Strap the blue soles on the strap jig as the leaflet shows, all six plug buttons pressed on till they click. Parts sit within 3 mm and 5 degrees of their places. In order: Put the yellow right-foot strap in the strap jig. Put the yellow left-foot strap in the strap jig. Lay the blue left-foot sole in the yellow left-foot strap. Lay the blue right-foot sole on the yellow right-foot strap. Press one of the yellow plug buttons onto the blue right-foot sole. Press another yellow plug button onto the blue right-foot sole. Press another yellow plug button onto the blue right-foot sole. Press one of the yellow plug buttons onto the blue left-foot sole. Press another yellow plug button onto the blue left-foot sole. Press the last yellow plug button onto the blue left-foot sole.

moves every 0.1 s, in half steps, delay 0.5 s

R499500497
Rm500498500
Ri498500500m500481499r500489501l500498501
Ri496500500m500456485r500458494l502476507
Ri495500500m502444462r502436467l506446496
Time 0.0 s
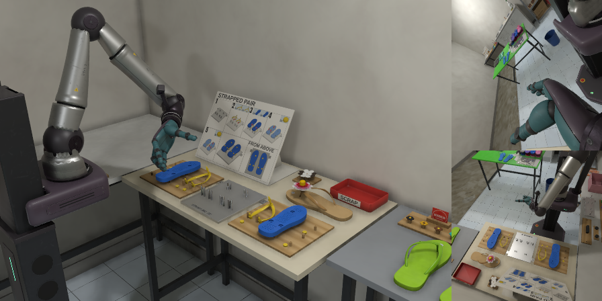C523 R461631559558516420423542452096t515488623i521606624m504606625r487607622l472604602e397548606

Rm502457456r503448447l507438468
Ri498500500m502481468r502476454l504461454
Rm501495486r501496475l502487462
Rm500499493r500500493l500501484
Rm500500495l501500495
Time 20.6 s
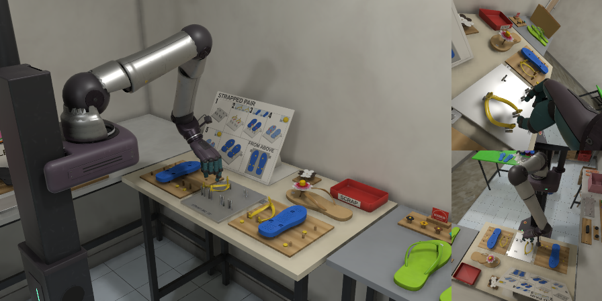C523 R484682622501600499580498440019t515523625i515570626m506544574r490540566l479539559e476558589

R549498472500448488500
R550498470502450489500
R549498472502450489500
R550500470502450489500e524496456
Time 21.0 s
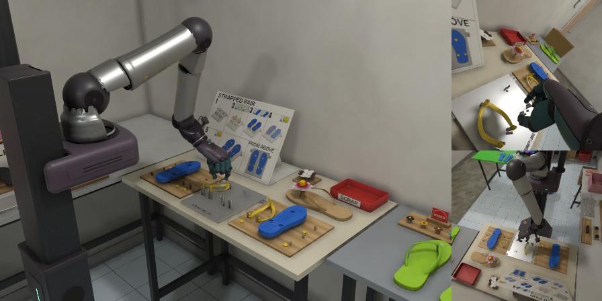C523 R491681619507600500592494461016t515524625i515567625m506544574r490540566l479539559e477555586

R547500471500450488500e528502452
R547500471500448488500
R547498471502448489500
R549500472502448489500
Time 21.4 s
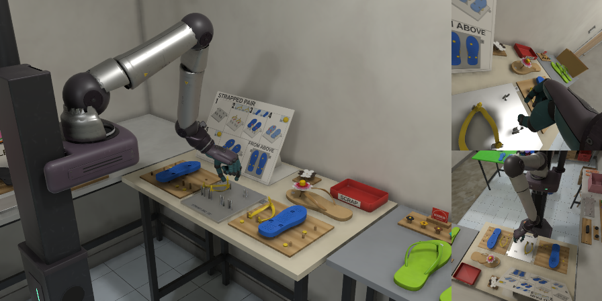C523 R499681615512599503599488488017t515525625i515569625m506544574r490540566l479539559e478552583

R549500472502448489500
R549502472502448489500
R550502470502450489500
R548504469502450489500
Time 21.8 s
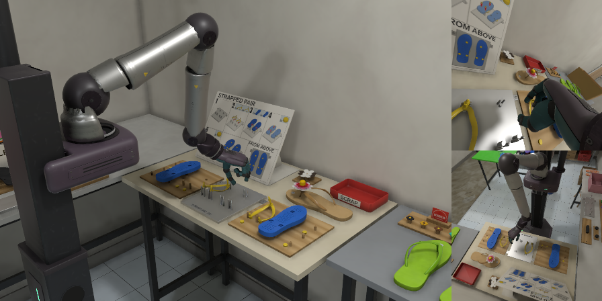C523 R509681610517598508596482519017t515525625i515569625m506544574r490540566l479539559e483551573

R549504472502448489500
R549506472503448488500
R549510472501448487500
R546516472502452489500
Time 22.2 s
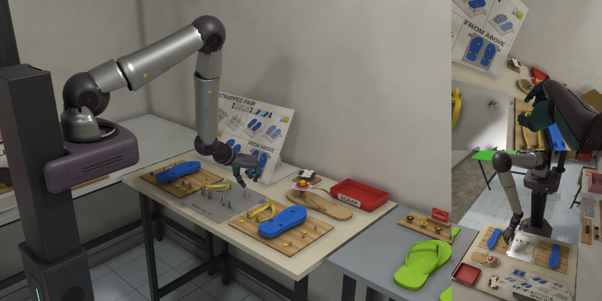C523 R516681607519597513588477542017t515525625i515569625m506544574r490540566l479539559e487552565

R539522475501460491500
R529526481502468494500
R518520487500480496500
hold
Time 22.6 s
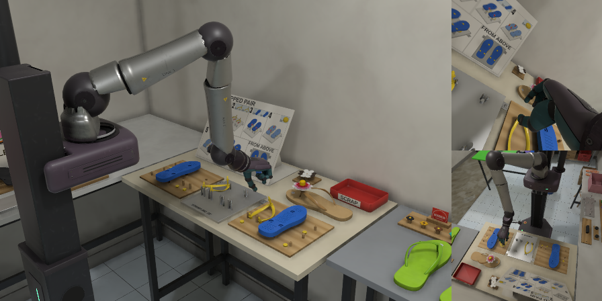C523 R525682602520596520568471567017t515525625i515569625m506544574r490540566l479539559e492557549

R501504498
hold
hold
R498498499
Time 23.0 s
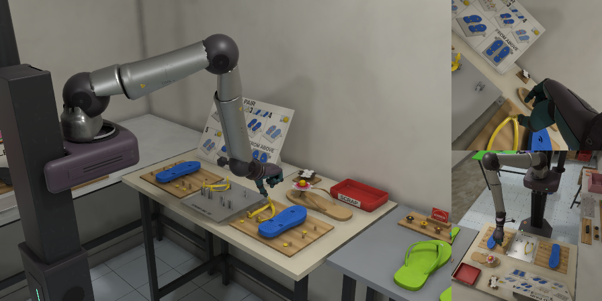C523 R531685599520595525552468579017t515525625i515569625m506544574r490540566l479539559e494561541

hold
hold
hold
hold
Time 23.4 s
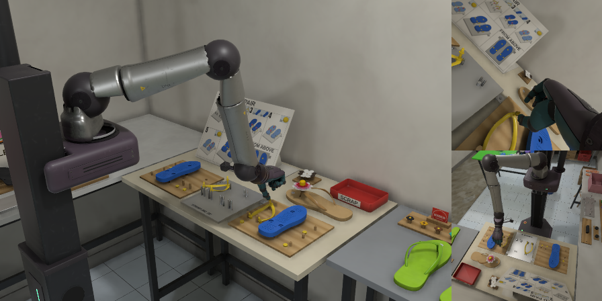C523 R532687598520595526548468581017t515525625i515569625m506544574r490540566l479539559e495564539

hold
R496498502
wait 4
R501514503499502497500
R502530504499506497500
R501546503
R500552500
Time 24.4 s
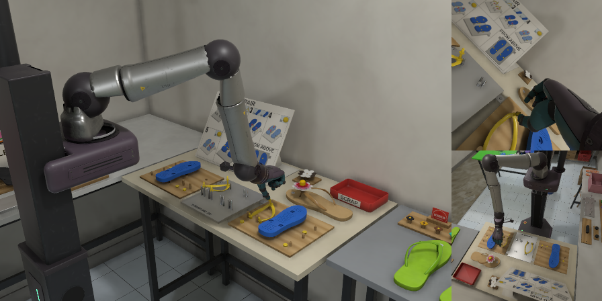C523 R532687599520595526548468581017t515525625i515569625m506544574r490540566l479539559e495563540

R498550499
R498544499
R498528499
R498514499
hold
